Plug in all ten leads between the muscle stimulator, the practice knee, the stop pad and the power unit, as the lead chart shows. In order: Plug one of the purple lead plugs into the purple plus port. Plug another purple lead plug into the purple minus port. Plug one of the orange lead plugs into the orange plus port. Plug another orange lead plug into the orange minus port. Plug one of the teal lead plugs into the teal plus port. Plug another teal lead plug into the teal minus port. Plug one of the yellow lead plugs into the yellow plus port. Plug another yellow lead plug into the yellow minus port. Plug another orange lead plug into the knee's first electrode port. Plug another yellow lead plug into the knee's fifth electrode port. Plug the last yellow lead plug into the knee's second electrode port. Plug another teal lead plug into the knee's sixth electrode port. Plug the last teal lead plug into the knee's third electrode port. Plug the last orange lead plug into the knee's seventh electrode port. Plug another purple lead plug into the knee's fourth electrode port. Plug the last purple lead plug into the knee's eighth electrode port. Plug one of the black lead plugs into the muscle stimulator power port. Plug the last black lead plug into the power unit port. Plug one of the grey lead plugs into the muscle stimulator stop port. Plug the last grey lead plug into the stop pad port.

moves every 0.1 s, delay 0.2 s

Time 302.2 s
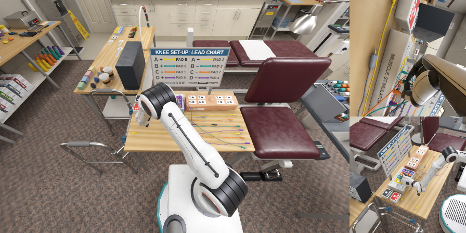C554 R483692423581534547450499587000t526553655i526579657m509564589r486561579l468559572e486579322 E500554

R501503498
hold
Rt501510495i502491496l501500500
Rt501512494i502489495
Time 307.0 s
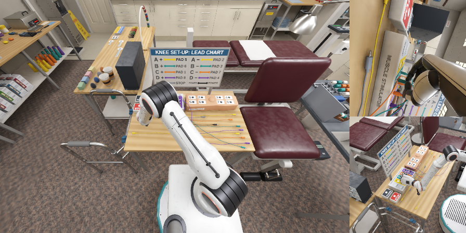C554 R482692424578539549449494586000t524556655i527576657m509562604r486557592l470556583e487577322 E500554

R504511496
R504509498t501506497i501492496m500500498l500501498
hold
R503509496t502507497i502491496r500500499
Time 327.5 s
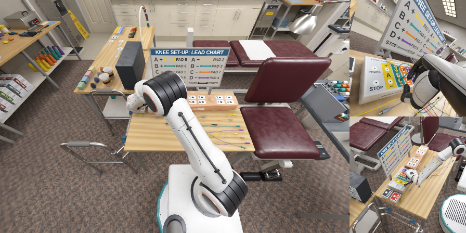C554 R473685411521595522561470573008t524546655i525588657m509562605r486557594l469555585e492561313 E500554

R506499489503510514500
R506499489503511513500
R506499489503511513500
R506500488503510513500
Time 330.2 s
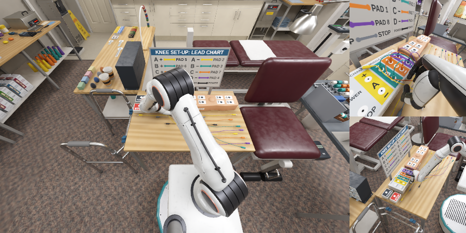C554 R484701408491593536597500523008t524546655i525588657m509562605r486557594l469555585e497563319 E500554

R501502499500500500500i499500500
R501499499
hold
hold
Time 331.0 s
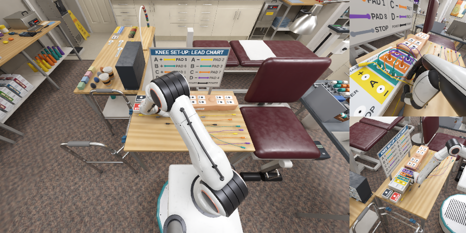C554 R484705408492593537598500521008t524545655i525587656m509562605r486557594l469555585e495567321 E500554

hold
Rt500503500i501495500
Rt500502500i501495500
Ri501495500
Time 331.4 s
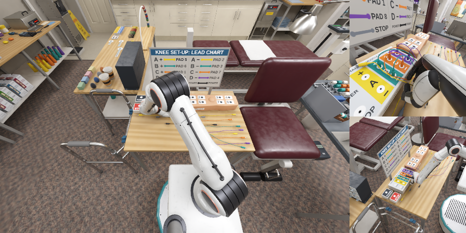C554 R484705408492593537598500521001t524550654i525584657m509562605r486557594l469555585e495567321 E500554

Rt500503500i500495500
Rt500503500i500495500
Rt500504500i500495499
Rt500504500i501494499
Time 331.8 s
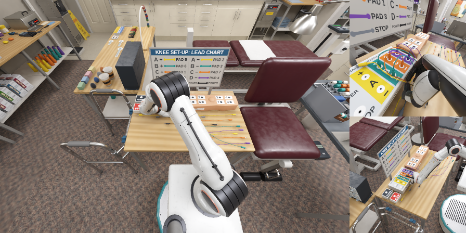C554 R484705408492593537598500521000t524552654i526579657m509562605r486557594l469555585e495567321 E500554

Rt500504500
Rt500504500i501495499
Rt500505499i501495498
Rt501504498i501495497r500500499l501500499
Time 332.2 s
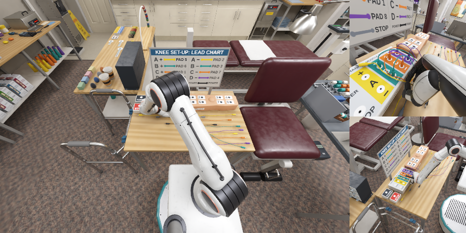C554 R484705408492593537598500521000t524556655i526575658m509562605r486557594l469555585e495567321 E500554

Rt501512493i502488492m500500496r500500496l501501497
Rt503519489i504481487l501501496
Rt503520488i505481487m500500495r500500496l501501496
Rt503519489i504482488m500500495r500500496l501501496
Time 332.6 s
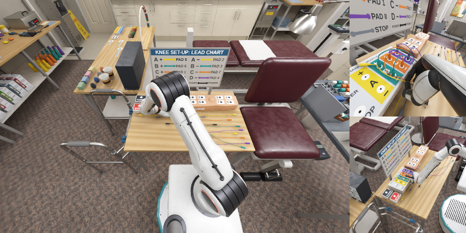C554 R484705408492593537598500521000t525557655i527573657m509562604r486557593l470556584e495567321 E500554

Rr500500496
Rm500500496r500501496l500501497
R500498499m500500496r499501496l500500497
R495494500m500500496r499501496l500501497
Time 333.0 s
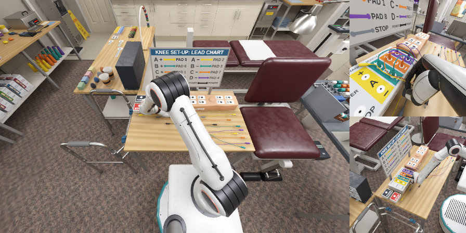C554 R484705408492593537598500521000t525558654i527573656m509562598r486557587l470557579e495567321 E500554

R488488501m500500496r499501496l500501497
R483488502m500500496r500501497l500501497
R480491502m500501497r500502497l500501497
R479494502m500501498
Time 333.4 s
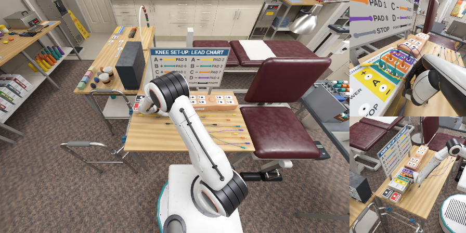C554 R482704409492593537598500521000t525558654i527573656m509562594r486558583l470558575e495566320 E500554

R481495503m500502498r499502499
R489498502r499502499
hold
hold
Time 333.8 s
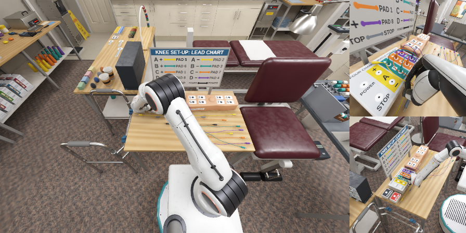C554 R472700410492593537598500521000t525558654i527573657m510563590r486560580l469559572e492568319 E500554

hold
hold
hold
hold
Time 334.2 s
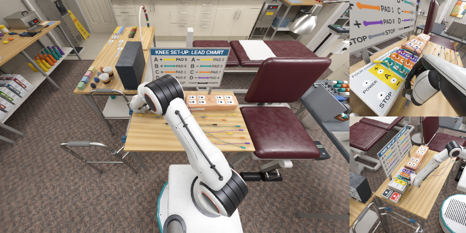C554 R471700410492593537598500521000t525558654i527573657m510564589r485561579l469559572e491569319 E500554

hold
hold
hold
hold
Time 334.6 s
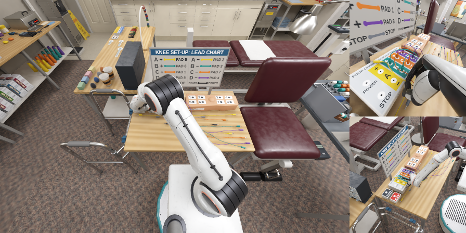C554 R471700410492593537598500521000t525558654i527573657m510564589r485561579l469559572e491569319 E500554

hold
R495493497
R489486493
R485476489500499500500
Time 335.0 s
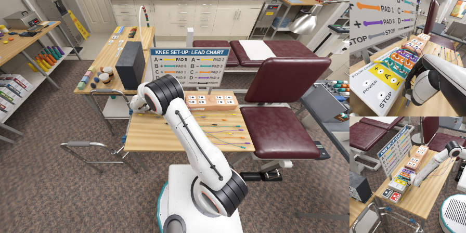C554 R471700410492593537598500521000t525558654i527573657m510564589r485561579l469559572e491568319 E500554

R485471485500497500500
R490468484500491500500
R498470485500486500500
R503474486500483500500
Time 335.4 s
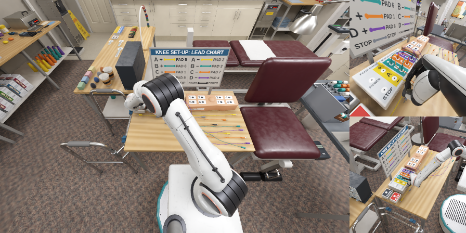C554 R466693407492593537597500522000t525558654i527573657m510564589r485561579l469559572e491563314 E500554

R505476486500482500500
R506478487500482500500
R507478486500482500500
R508480485500482500500
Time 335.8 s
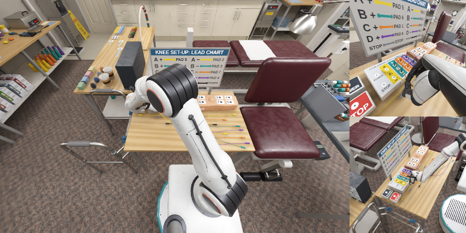C554 R465680400483593534589500546000t525558654i527573657m510564589r485561579l469559572e499550304 E500554

R509480485500482501500
R510480485500482501500
R510481484500483500500
R511483483500483500500
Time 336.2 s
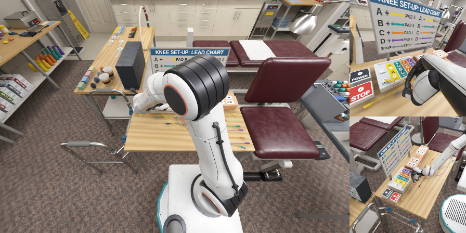C554 R467671394474593527572500569000t525558654i527573657m510564589r485561579l469559572e510540295 E500554

R511484483500482500500
R511486482500482500500
R510488480500482501500
R509493479500483501500
